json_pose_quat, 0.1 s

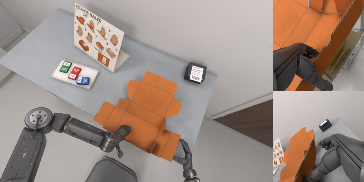R 522 -221 91, 24 96 -16, 97 -24 2, 81, tips 12 -11 103, 18 88 105, 3 90 105, -11 90 102, -24 88 85. L 445 58 24, -17 7 -98, -93 31 18, 81, tips 13 7 103, 18 -89 104, 3 -90 105, -11 -90 102, -24 -88 86. Base. Camera 419 -19 851, 35 16 -92, 47 -88 2
{"right": {"position": [0.522, -0.221, 0.091], "rotation": [0.393, -0.598, -0.472, -0.515], "gripper": 0.081, "thumb": [0.012, -0.011, 0.103], "index": [0.018, 0.088, 0.105], "middle": [0.003, 0.090, 0.105], "ring": [-0.011, 0.090, 0.102], "little": [-0.024, 0.088, 0.085]}, "left": {"position": [0.445, 0.058, 0.024], "rotation": [0.049, 0.583, -0.808, -0.076], "gripper": 0.081, "thumb": [0.013, 0.007, 0.103], "index": [0.018, -0.089, 0.104], "middle": [0.003, -0.090, 0.105], "ring": [-0.011, -0.090, 0.102], "little": [-0.024, -0.088, 0.086]}, "base": [0.000, 0.000, 0.000]}

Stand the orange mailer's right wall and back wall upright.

{"right": {"position": [0.581, -0.200, 0.072], "rotation": [0.485, -0.607, -0.520, -0.354], "thumb": [0.014, -0.009, 0.103], "index": [0.018, 0.089, 0.104], "little": [-0.024, 0.088, 0.086]}, "left": {"position": [0.445, 0.058, 0.016], "rotation": [0.060, 0.580, -0.808, -0.086], "thumb": [0.012, 0.006, 0.103], "middle": [0.005, -0.094, 0.105]}}
